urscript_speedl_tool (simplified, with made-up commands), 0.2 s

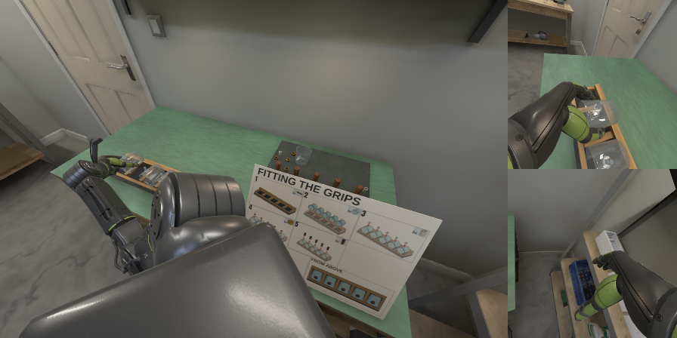R 521 109 -57, 0 100 0, 91 0 41, 96, tips 15 -12 123, 21 106 124, 4 106 125, -13 107 122, -28 104 102. L -494 512 527, 36 66 65, 91 -10 -41, 53, tips 15 -12 125, 24 -79 125, 6 -80 125, -10 -43 56, -22 -42 51. Base. Head 66 46. Camera 615, 0 72 69, 100 0 0

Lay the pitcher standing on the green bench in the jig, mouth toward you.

right: speedl(in_tool([0.000, 0.000, 0.000, 0.00, 0.00, 0.00]), a=5)
right: rq_move(0)
right: set_thumb([0.000, 0.000, 0.000])
right: set_index([0.000, 0.000, 0.000])
right: set_middle([0.000, 0.000, 0.000])
right: set_ring([0.000, 0.000, 0.000])
right: set_little([0.000, 0.000, 0.000])
left: speedl(in_tool([-0.005, 0.001, 0.011, -0.02, 0.05, -0.05]), a=5)
left: rq_move(154)
left: set_thumb([0.000, 0.000, 0.000])
left: set_index([0.000, 0.000, 0.000])
left: set_middle([0.000, 0.000, 0.000])
left: set_ring([0.000, 0.000, 0.000])
left: set_little([0.000, 0.000, 0.000])
set_base([0.000, 0.000, 0.00])
set_head([0.00, 0.00])
